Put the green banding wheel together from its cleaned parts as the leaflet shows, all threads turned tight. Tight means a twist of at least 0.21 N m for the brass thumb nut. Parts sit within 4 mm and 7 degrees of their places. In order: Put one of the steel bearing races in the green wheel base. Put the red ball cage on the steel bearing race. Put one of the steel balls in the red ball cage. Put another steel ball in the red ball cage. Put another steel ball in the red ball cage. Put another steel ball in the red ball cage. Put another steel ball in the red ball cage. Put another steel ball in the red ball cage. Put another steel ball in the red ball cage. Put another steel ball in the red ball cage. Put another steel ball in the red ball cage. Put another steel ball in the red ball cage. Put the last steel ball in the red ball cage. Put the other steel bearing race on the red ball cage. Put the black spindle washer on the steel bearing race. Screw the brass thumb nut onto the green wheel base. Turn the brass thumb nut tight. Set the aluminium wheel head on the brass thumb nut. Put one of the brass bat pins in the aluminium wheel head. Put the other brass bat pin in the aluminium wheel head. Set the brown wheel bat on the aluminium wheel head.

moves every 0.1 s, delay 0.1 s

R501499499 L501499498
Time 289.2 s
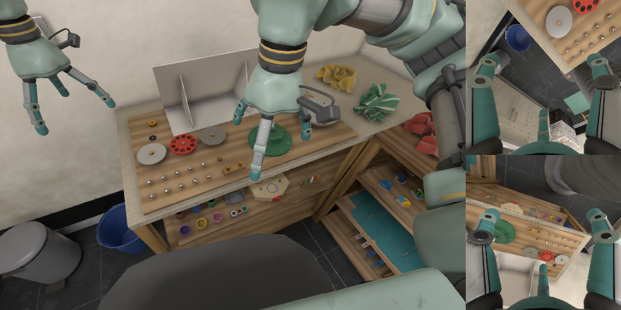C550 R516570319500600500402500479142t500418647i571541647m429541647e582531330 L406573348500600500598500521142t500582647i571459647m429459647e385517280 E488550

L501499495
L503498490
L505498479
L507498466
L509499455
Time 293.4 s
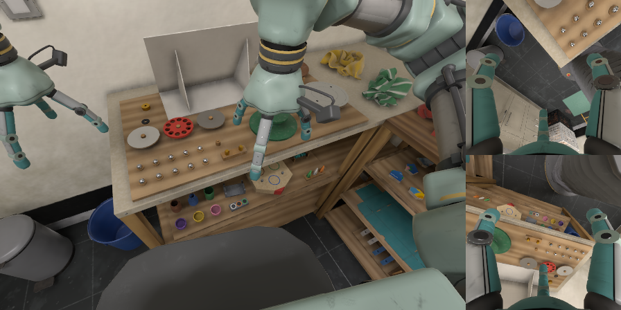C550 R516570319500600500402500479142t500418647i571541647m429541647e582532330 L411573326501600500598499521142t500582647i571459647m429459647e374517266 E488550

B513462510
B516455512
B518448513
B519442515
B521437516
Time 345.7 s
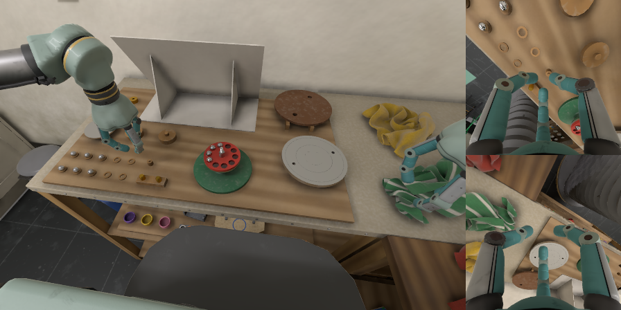C550 R583577295500600500401500513040t500472646i524514647m476514647e640539259 L429600342501600500514500599023t500520647i516491647m483490646e375539296 E508550

L429517510500485501500
L442527508500487501500
L464532505
L483530502
L496523500501499500500
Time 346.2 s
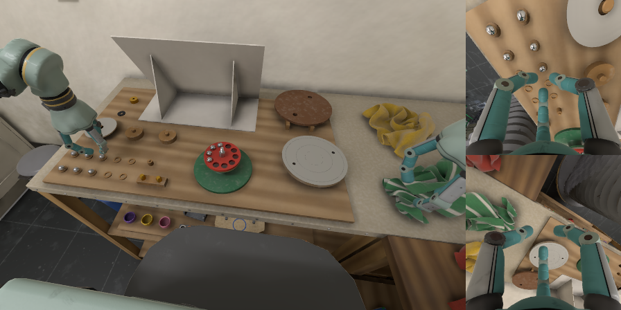C550 R583577295500600500401500513040t500472646i524514647m476514647e640539260 L402609346500600499493501600023t500520647i516491647m483490646e367545285 E508550

L500518499e501504502
L501510499e501500502
hold
hold
hold
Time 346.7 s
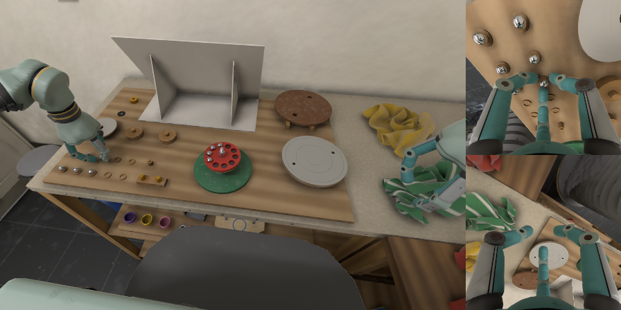C550 R583577295500600500401500513040t500472646i524514647m476514647e640539260 L400617346500600500492500600023t500520647i516491647m483490646e367547285 E508550

hold
hold
hold
L501498499
L502498499
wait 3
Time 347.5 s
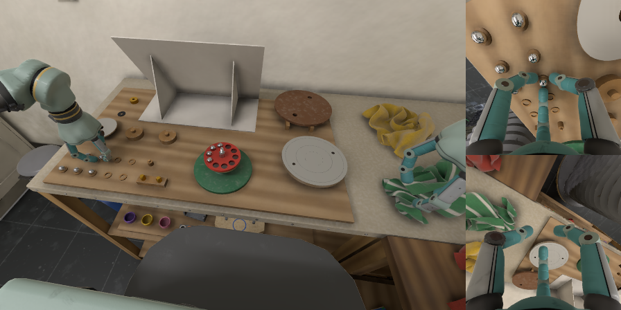C550 R583577295500600500401500513040t500472646i524514647m476514647e640539260 L401617346500600500493500600023t500520647i516491647m483490646e367547285 E508550

Lt500496500i496502500m503502500
Lt500495500
Lt500495500i495502500m504502500
Lt500495500i495503500m504502500
Lt500495500i495503500m504502500
Lt500499500i498501499m501500500
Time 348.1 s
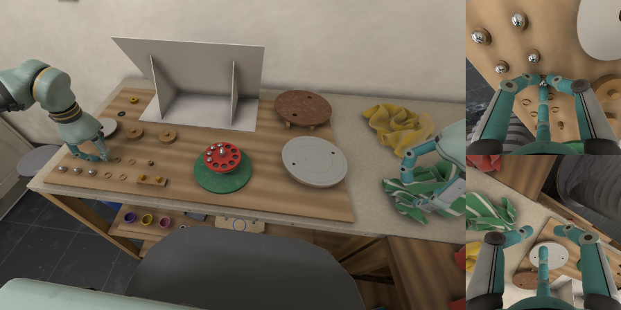C550 R583577295500600500401500513040t500472646i524514647m476514647e640539260 L401617346500600500493500600013t500514647i512493648m487492647e367547285 E508550

Lt500497497i494504496m505503497
Lt500493496i490506494m509505495
L500497499t500491495i489507493m511506494
L500488499m510506494
L503476498
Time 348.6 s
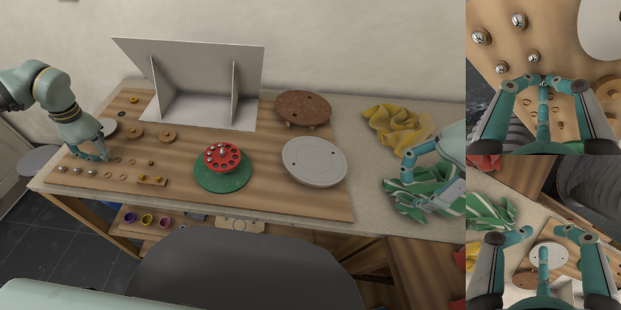C550 R583577295500600500401500513040t500472646i524514647m476514647e640539259 L401616346500600500492500600010t500513646i511494646m488493646e367546285 E508550

L519462495
L538455491t500495498i493504496m506504497
L561461487
L575474484
L584486483
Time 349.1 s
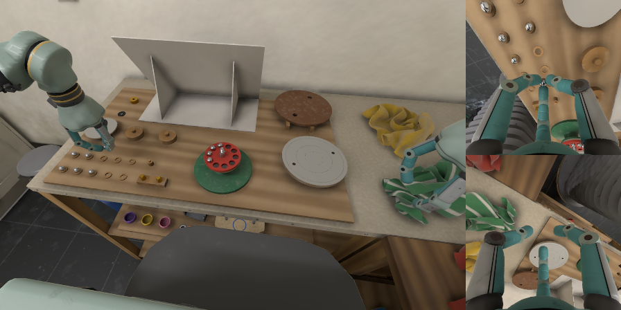C550 R583577295500600500401500513040t500472646i524514647m476514647e640539260 L417602343500600501493499600011t500513646i511494646m488493646e371541290 E508550

L587491482e538486546
L587492482e545488549
L586491481t500494497i492504496m508504496
L586491481t500493496i491505495m509505495
L586491481t500494497i492505496m508504496
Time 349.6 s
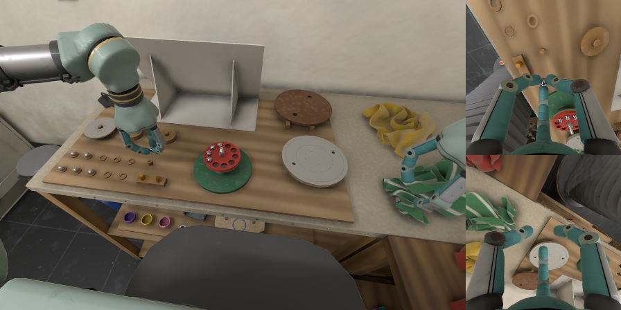C550 R583577295500600500401500513040t500472646i524514647m476514647e640539259 L450598337499600501493499600011t500513646i511494646m488493646e384536306 E508550

L586491482i493504496m507504496
L583493482i492504496
L567500485t500495498i493504496
L546508489
L523513494t500493497i491505495m508505495
